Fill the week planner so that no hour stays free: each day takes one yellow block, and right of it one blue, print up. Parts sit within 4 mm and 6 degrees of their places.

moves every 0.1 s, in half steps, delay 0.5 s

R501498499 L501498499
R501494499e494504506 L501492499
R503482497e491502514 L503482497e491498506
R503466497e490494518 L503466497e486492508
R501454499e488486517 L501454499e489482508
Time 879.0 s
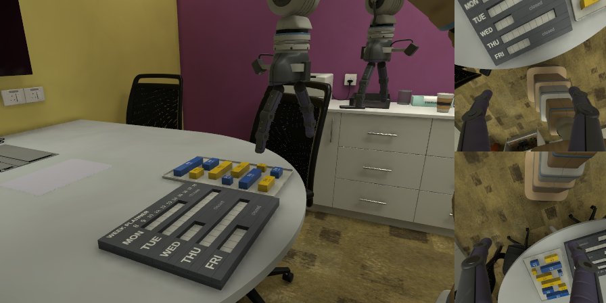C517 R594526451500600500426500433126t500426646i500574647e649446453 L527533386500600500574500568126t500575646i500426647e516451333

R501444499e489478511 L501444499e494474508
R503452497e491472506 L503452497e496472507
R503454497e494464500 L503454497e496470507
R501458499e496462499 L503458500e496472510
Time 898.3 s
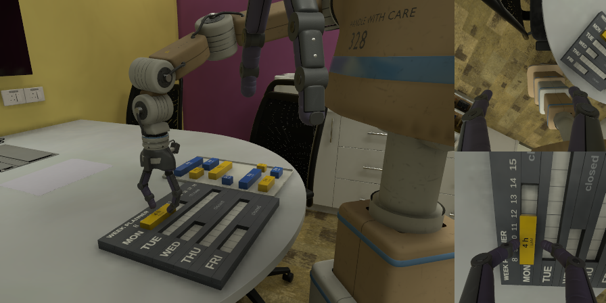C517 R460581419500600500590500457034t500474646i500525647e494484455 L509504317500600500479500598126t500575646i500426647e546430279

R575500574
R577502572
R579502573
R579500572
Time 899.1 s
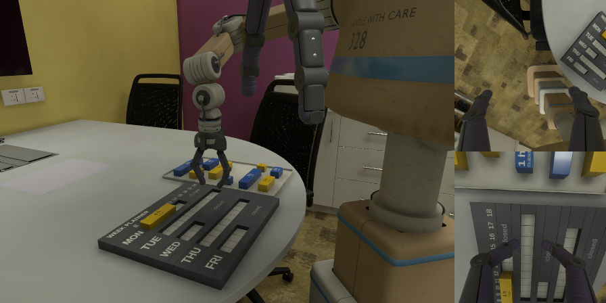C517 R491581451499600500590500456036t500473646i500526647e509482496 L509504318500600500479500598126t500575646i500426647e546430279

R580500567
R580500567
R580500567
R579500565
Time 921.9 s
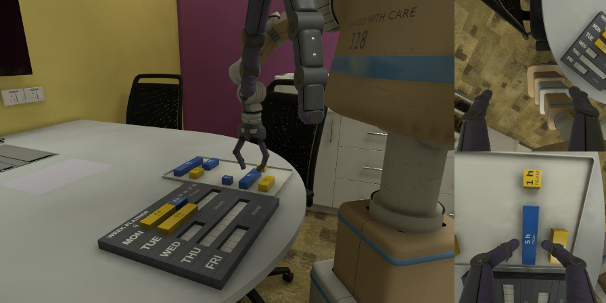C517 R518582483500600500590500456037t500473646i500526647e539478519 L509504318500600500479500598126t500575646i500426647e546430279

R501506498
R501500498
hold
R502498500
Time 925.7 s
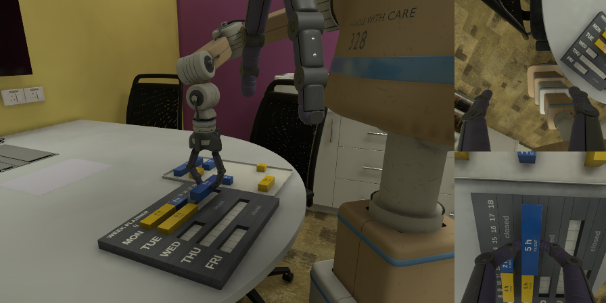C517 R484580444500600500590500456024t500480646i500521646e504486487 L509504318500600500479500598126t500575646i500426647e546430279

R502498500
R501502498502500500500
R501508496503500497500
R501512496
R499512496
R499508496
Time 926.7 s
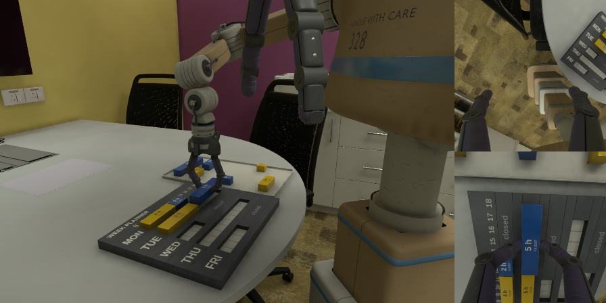C517 R484583443501600501590499456024t500480646i500521646e503488485 L509504317500600500479500598126t500575646i500426647e546430279

R504506499
R504504499
hold
hold
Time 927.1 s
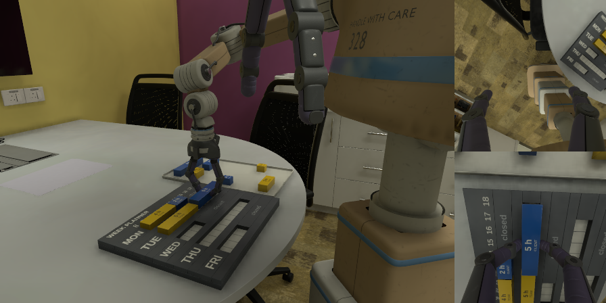C517 R483585443501600501590500456024t500480646i500521646e503489484 L509504318500600500479500598126t500575646i500426647e546430279

hold
R504500499t500509497i500486496
Rt500501500i500499500
R504500499t500498500i500502500
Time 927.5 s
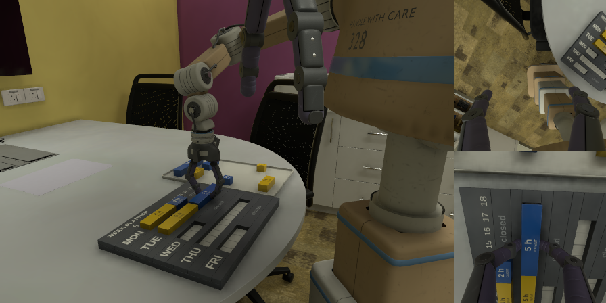C517 R483587443501600501590500456024t500480646i500520646e503490483 L509504318500600500479500598126t500575646i500426647e546430279

Rt500496500i500504500
R504490499i500504500
R504482501
R500470510
R495464524t500499500i500501500
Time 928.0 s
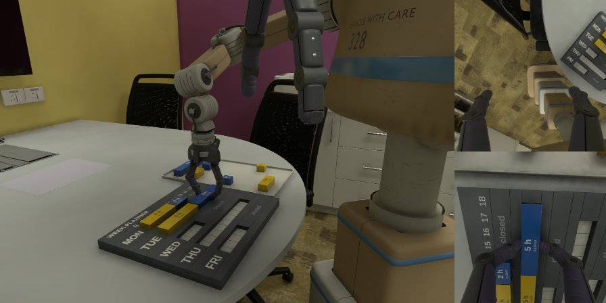C517 R483587443501600501590500456026t500478646i500521647e503490483 L509504318500600500479500598126t500575646i500426647e546430279

R491472549i500501500
R485482574t500499500
R482494589t500499500i500501500
R482500595498500500500e527482543
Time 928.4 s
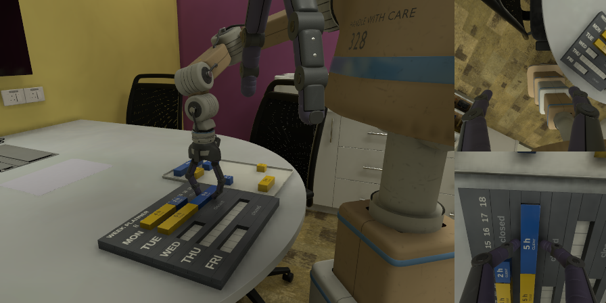C517 R484585443501600501590500456034t500475646i500525647e503489485 L509504317500600500479500598126t500575646i500426647e546430279

R482502597
R480500595
R480502595500500502500
R481502591
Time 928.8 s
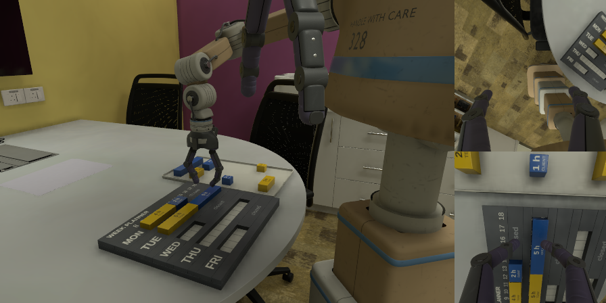C517 R481580456501600501590500456035t500474646i500526647e508485494 L509504317500600500479500598126t500575646i500426647e546430279

R485502582
R488500562500500502500
R494498543
R496496528
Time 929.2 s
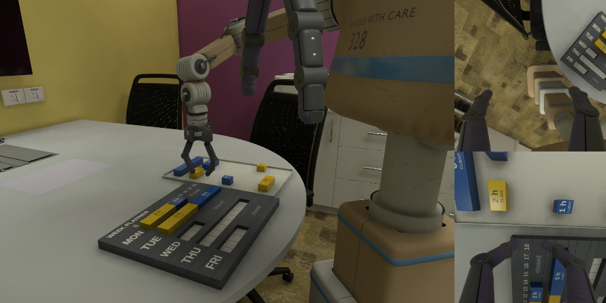C517 R476581477501600500590499456037t500473646i500526647e514482502 L509504318500600500479500598126t500575646i500426647e546430279

R497496515
hold
R502498500
hold
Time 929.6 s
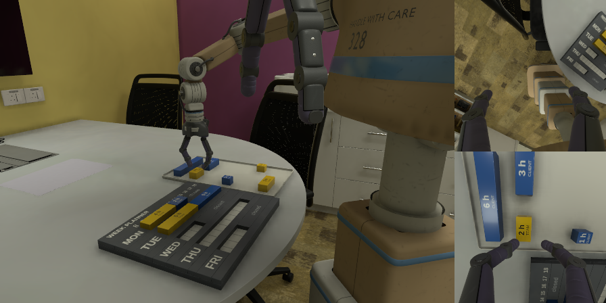C517 R473582493500600500590499456037t500473646i500526647e516482504 L509504318500600500479500598126t500575646i500426647e546430279

hold
hold
R503506495t500498500i500502500
R503518495
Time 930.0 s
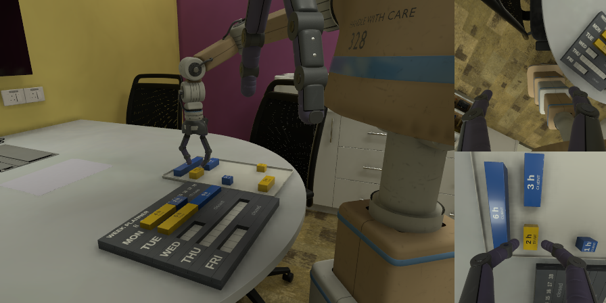C517 R472583496500600500590500456037t500473646i500526647e516482504 L509504318500600500479500598126t500575646i500426647e546430279

R503524497t500498500
R504524499
R503514497
R501506498
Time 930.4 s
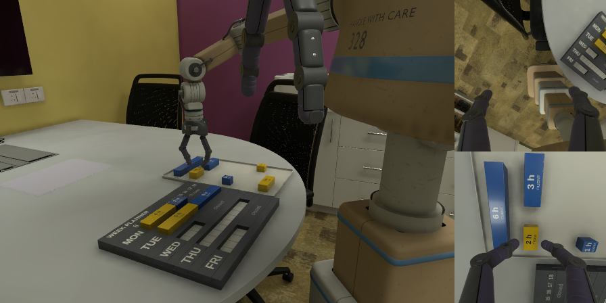C517 R472584496500600500590500456037t500473646i500527647e516482504 L509504318500600500479500598126t500575646i500426647e546430279

hold
R504498499
hold
hold
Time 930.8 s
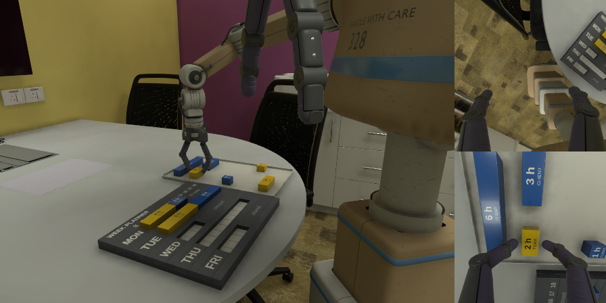C517 R472589496500600500590500456041t500471646i500528647e515485502 L509504318500600500479500598126t500575646i500426647e546430279

hold
hold
hold
R504494499
hold
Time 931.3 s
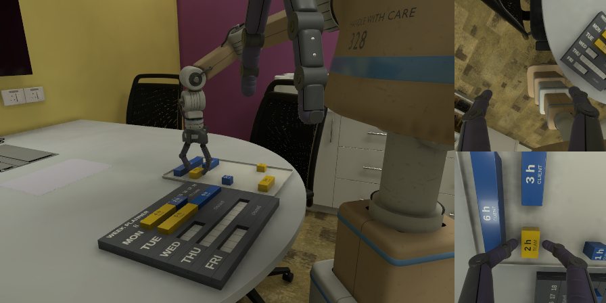C517 R472589496500600500590500456041t500471646i500528647e515486502 L509504318500600500479500598126t500575646i500426647e546430279

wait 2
Rt500505500i500495500
hold
Rt500505500i500495500
Rt500505500i500495500
Rt500505500i500495500
Rt500505500i500495500
Rt500504499i500494498
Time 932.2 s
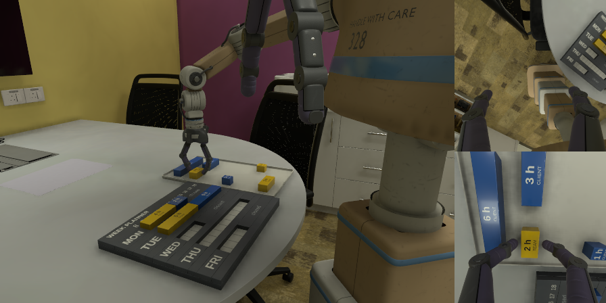C517 R472589496500600500590500456036t500473646i500526647e515486502 L509504318500600500479500598126t500575646i500426647e546430279

Rt500510496i500484494
Rt500516493i500475489
Rt500517493i500474489
R501490498t500518493i500474489
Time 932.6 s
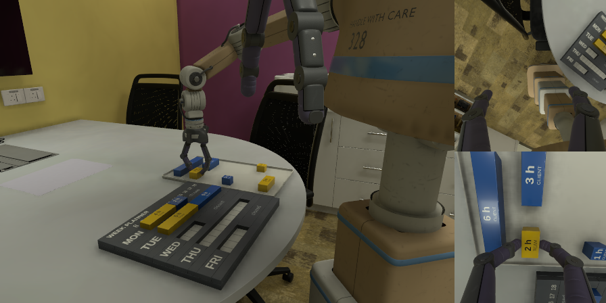C517 R472589496500600500590500456027t500478647i500522647e515486502 L509504318500600500479500598126t500575646i500426647e546430279

R501478498t500517493
R504460491
R505446478
R505446452
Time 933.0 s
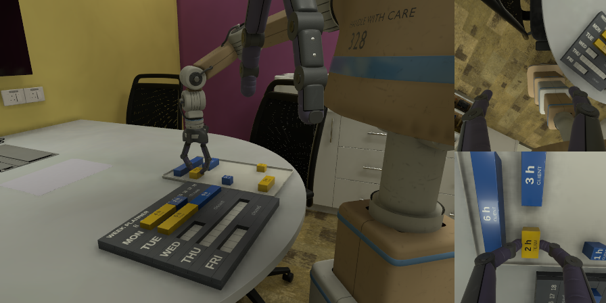C517 R472589496500600500590500456024t500480646i500521646e515486502 L509504318500600500479500598126t500575646i500426647e546430279

R505460419
R506476398
R507490391e461502458
R509496391
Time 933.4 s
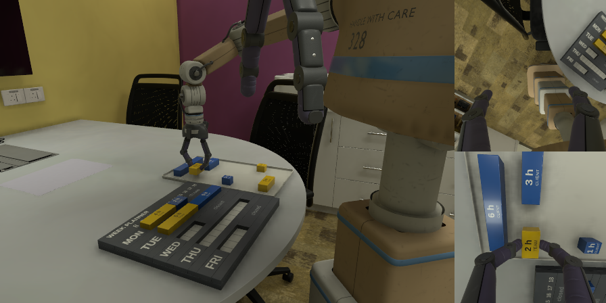C517 R472582494500600500590500456024t500480646i500521646e516482504 L509504318500600500479500598126t500575646i500426647e546430279

R509496393
R509498393
R508498389
R507496391
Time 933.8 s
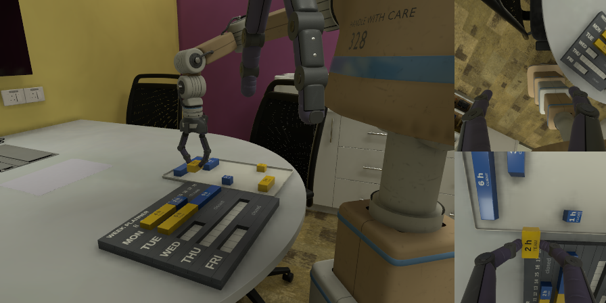C517 R473577474500600500590500456024t500480646i500521646e512481500 L509504317500600500479500598126t500575646i500426647e546430279

R509496391
R509496391e467506413
R509496391e469494407
R507496391e477496403
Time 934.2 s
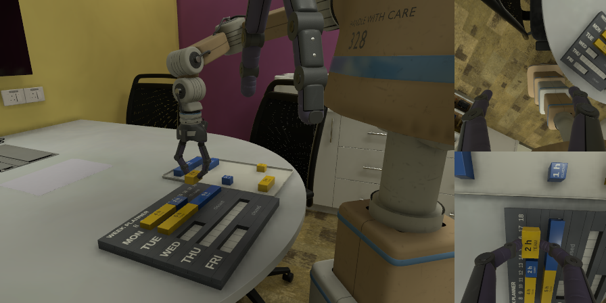C517 R474577453500600500590500456024t500480646i500521646e506483491 L509504318500600500479500598126t500575646i500426647e546430279

R507498391e486504398
R507500400e493506403
R507502418e498504416
R507506443e504508439
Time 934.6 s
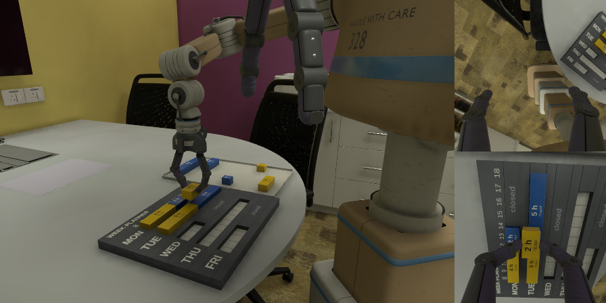C517 R476577426500600500590500456024t500480646i500521646e496484469 L509504317500600500479500598126t500575646i500426647e546430279

R504510466
R503510485
R501506496
R502502501
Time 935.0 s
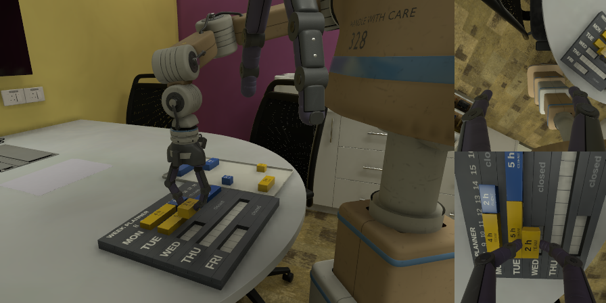C517 R476577407500600500590500456024t500480646i500521646e494485453 L509504317500600500479500598126t500575646i500426647e546430279

R502500501
hold
hold
hold
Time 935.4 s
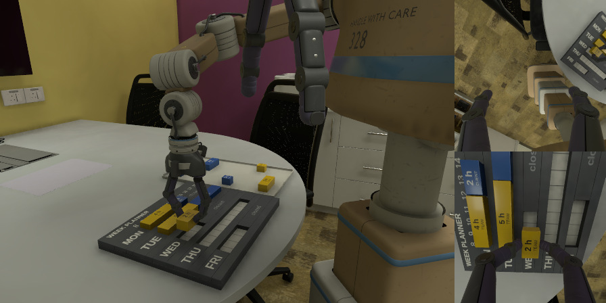C517 R477580400500600500590500456024t500480646i500521646e495487444 L509504317500600500479500598126t500575646i500426647e546430279

hold
R503498503
hold
R503498503
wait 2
R500506502
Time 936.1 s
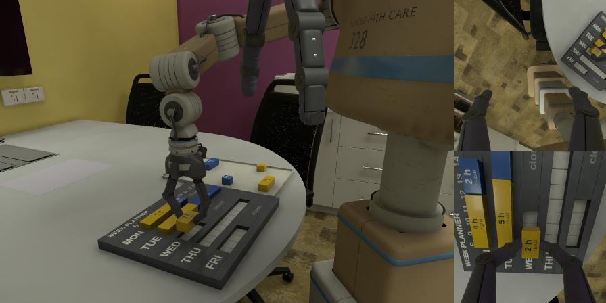C517 R477580400500600500590500456024t500480646i500521646e495487444 L509504317500600500479500598126t500575646i500426647e546430279

R501514504
R501514504
R500512502
R502508500
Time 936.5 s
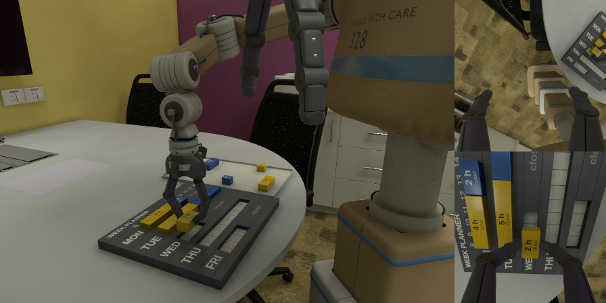C517 R477581400500600500590500456024t500480646i500521646e495487444 L509504317500600500479500598126t500575646i500426647e546430279

R502506500
R502506500
R502508500
hold
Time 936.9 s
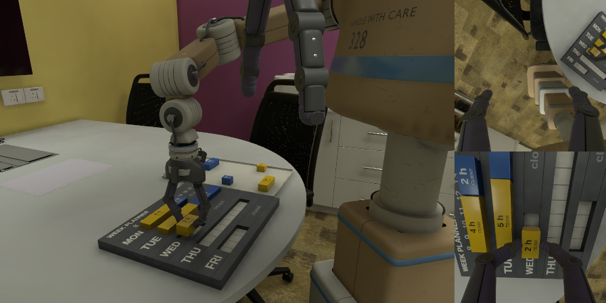C517 R476584401500600500590500456024t500480646i500521646e496489444 L509504317500600500479500598126t500575646i500426647e546430279

R502500501
hold
hold
R502498500t500513495i500480492
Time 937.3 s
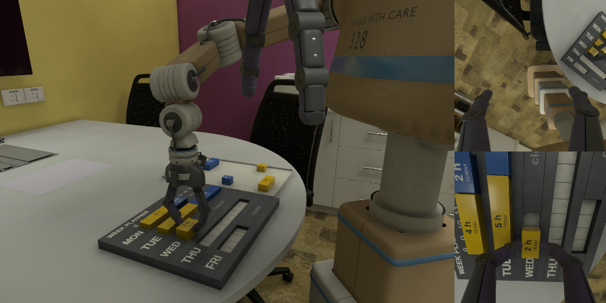C517 R476586400500600500590500456024t500480646i500521646e496490442 L509504317500600500479500598126t500575646i500426647e546430279

R501502498t500504499i500493498
Rt500499500i500501500
R502496500t500497500i500503500
R504490499t500496500i500505500
R505482503
R508470515t500497500
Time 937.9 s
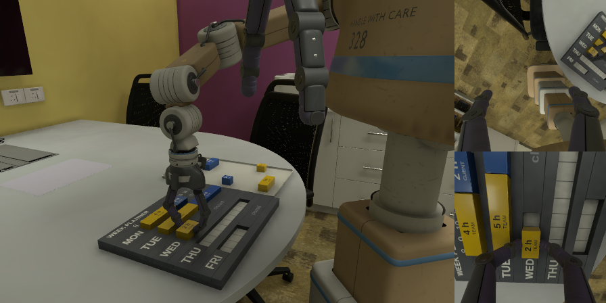C517 R476587400500600500590500456024t500480646i500521646e497491442 L509504317500600500479500598126t500575646i500426647e546430279

R511464530
R518472557
R524484583t500499500
R530494600
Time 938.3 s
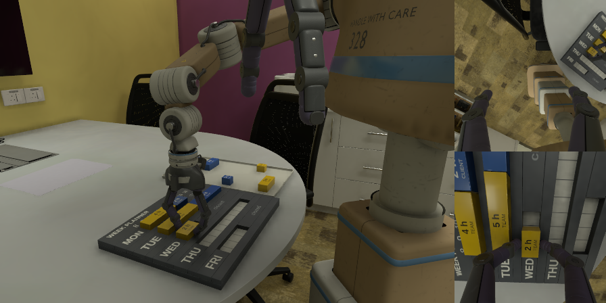C517 R476586400500600500590500456032t500476646i500525647e496490443 L509504317500600500479500598126t500575646i500426647e546430279

R531498604
R531500604
R532502606
R531502604e533488587
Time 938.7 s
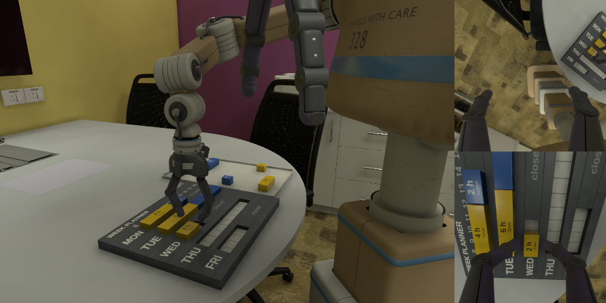C517 R479581409500600500590500456036t500474646i500526647e495487457 L509504317500600500479500598126t500575646i500426647e546430279

R532502606
R531500604
R531502604
R531502604
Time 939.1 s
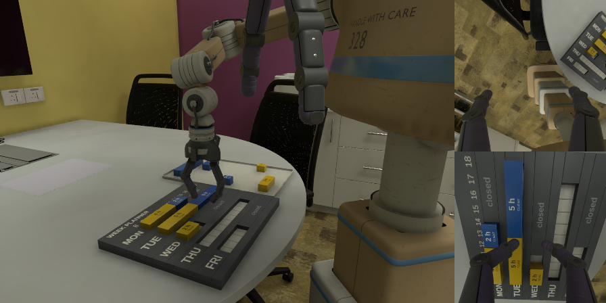C517 R485581431499600500590500456037t500473646i500526647e500487479 L509504317500600500479500598126t500575646i500426647e546430279

R530500598
R524500585
R521500569
R516498548
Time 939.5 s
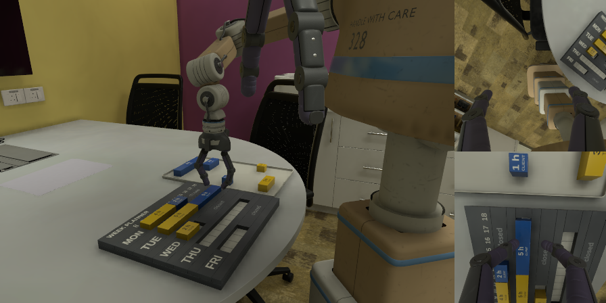C517 R491581454500600500590500456037t500473646i500526647e511484499 L509504318500600500479500598126t500575646i500426647e546430279

R511498528
R506498515
R504496507
R502496501
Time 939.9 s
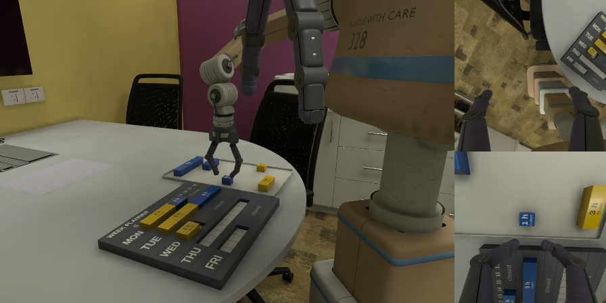C517 R497582474500600500590500456037t500473646i500526647e524481511 L509504318500600500479500598126t500575646i500426647e546430279

hold
hold
hold
hold
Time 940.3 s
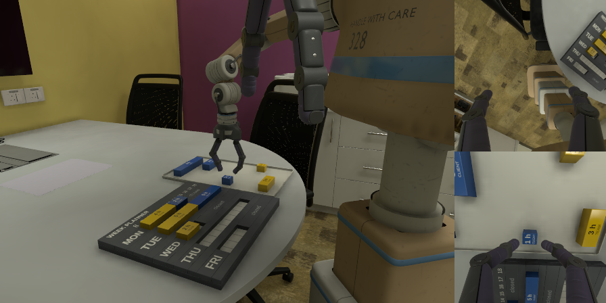C517 R499583480500600500590500456037t500473646i500526647e527480513 L509504318500600500479500598126t500575646i500426647e546430279

R501496496
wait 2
R501498498
hold
Rt500498500i500502500
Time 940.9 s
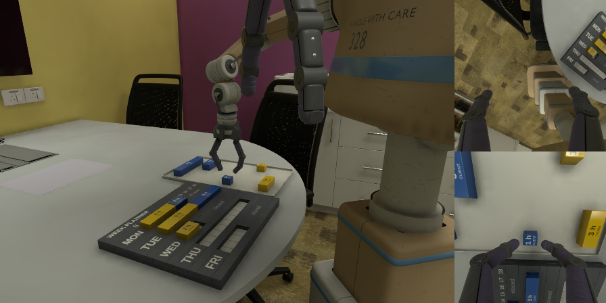C517 R499582480500600500590500456037t500473646i500526647e527480513 L509504318500600500479500598126t500575646i500426647e546430279

R503510497
R503522495
R503526495
R501522498
R502516500
